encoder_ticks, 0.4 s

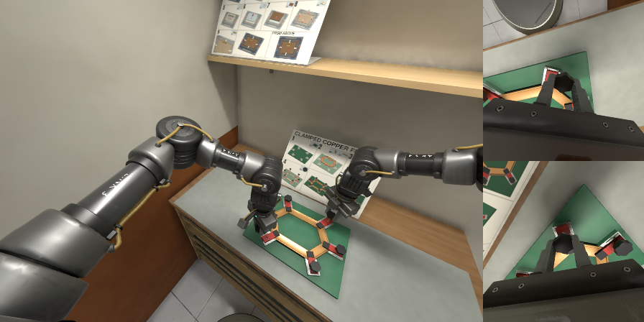R joints 98 36 -126 95 -58 4 -149, 532 -324 89, 0 0 -100, -90 -44 0, 30. L joints 91 -6 -110 94 -70 0 133, 438 -28 104, 0 0 -100, 83 55 0, 30. Torso joints 846. Base. Camera 134 9 690, 76 8 -65, 10 -99 0
3160,2463,611,3125,1387,2089,357,30,3087,1980,799,3114,1249,2048,3561,30,846,0,0,2048

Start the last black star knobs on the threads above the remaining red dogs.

3147,2461,608,3119,1398,2081,349,25,3040,1926,815,3037,1226,2029,3754,25,846,0,0,2048
